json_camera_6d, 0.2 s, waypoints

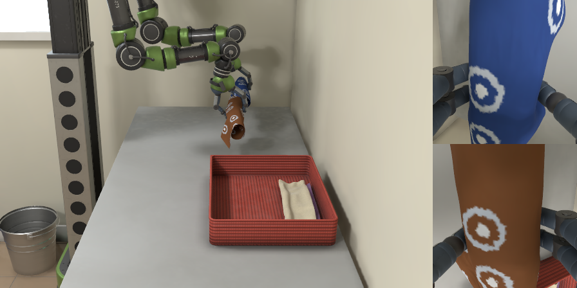R 68 -121 2008, 40 85 34, 92 -38 -14, 51, tips 0 -34 145, 12 35 147, -12 34 146. L 102 -231 2281, 39 86 34, -92 36 14, 53, tips 0 34 145, 12 -36 147, -12 -36 147. Base. Camera 1587, 0 -93 -37
{"right": {"position": [0.068, -0.121, 2.008], "rotation": [-0.006, -0.370, 0.929, 0.916, -0.375, -0.143], "gripper": 0.051, "thumb": [0.000, -0.034, 0.145], "index": [0.012, 0.035, 0.147], "middle": [-0.012, 0.034, 0.146]}, "left": {"position": [0.102, -0.231, 2.281], "rotation": [0.007, 0.368, -0.930, -0.923, 0.361, 0.136], "gripper": 0.053, "thumb": [0.000, 0.034, 0.145], "index": [0.012, -0.036, 0.147], "middle": [-0.012, -0.036, 0.147]}, "base": [0.000, 0.000, 0.000]}

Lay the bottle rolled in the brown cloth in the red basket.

{"right": {"position": [0.076, -0.126, 2.005], "rotation": [-0.006, -0.370, 0.929, 0.913, -0.382, -0.146], "gripper": 0.036, "thumb": [0.000, -0.013, 0.139], "index": [0.012, 0.017, 0.142], "middle": [-0.012, 0.017, 0.142]}, "left": {"position": [0.107, -0.233, 2.280], "rotation": [0.007, 0.368, -0.930, -0.922, 0.361, 0.136], "gripper": 0.038, "thumb": [0.000, 0.013, 0.139], "index": [0.012, -0.017, 0.143], "middle": [-0.012, -0.017, 0.143]}, "base": [0.000, 0.000, 0.000]}
